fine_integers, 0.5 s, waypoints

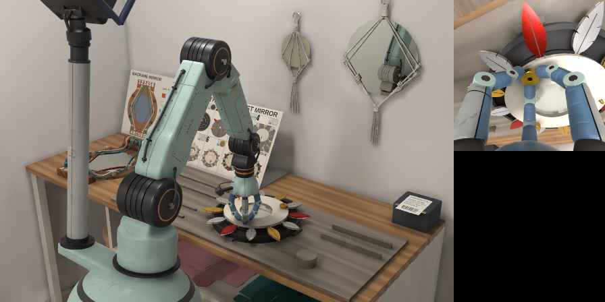R 395 45 70, 0 0 -100, 77 64 0, 21, tips 0 -17 146, 17 9 146, -17 10 146. Base. Camera -857 -932 950, 71 59 -38, 64 -77 -2
39540,4485,6975,-13358,-28424,79,2082,0,-1663,14641,1666,925,14639,-1657,1036,14603,0,0,0

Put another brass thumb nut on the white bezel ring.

39695,4612,6975,-26005,-17650,27,600,0,-771,14214,382,291,14036,-547,178,14004,0,39,-1
